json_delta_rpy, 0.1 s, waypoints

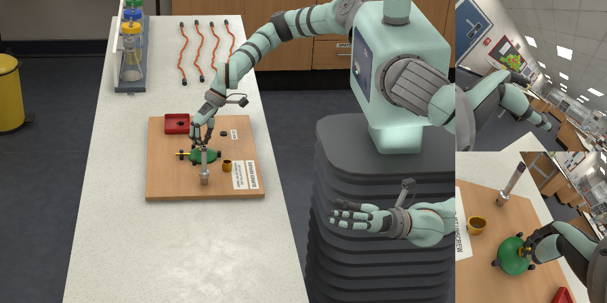R 466 -188 68, -1 0 -100, 85 53 -1, 5, tips 13 31 104, 20 48 105, 5 49 105. L 233 484 292, 92 -37 11, -32 -90 -30, 81, tips 13 10 103, 18 -89 104, 3 -89 105. Base. Camera 556 1698 1145, -7 -86 -51, -100 8 1

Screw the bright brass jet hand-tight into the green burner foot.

{"right": {"position": {"x": 1.1, "y": 1.5, "z": 1.1}, "rotation": {"roll": 0.1, "pitch": -0.5, "yaw": -36.7}, "grip": 0.00, "thumb": {"thumb_x": 1.4, "thumb_y": 9.9, "thumb_z": -3.2}, "index": {"index_x": -1.3, "index_y": -5.0, "index_z": -1.8}, "middle": {"middle_x": -0.4, "middle_y": -4.7, "middle_z": -2.1}}, "left": {"position": {"x": 0.7, "y": 0.7, "z": -0.5}, "rotation": {"roll": 0.1, "pitch": 0.0, "yaw": 0.0}}, "base": {"forward": 0.0, "left": -0.2, "turn_left": 0.0}}
